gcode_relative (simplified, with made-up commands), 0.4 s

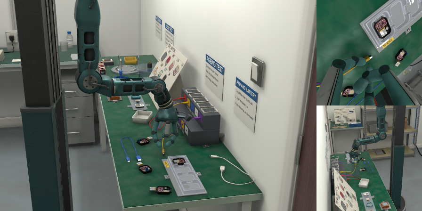R 335 30 44, -10 -32 -94, -80 -54 27, 22, tips 0 -18 147, -18 -11 98, -15 9 153. Base. Camera 294 -1477 775, 1 94 -35, 100 -1 1

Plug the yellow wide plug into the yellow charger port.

G91 G1 X1.1 Y-1.7 Z-17.7 A0.0 B0.0 C0.0 S21.4
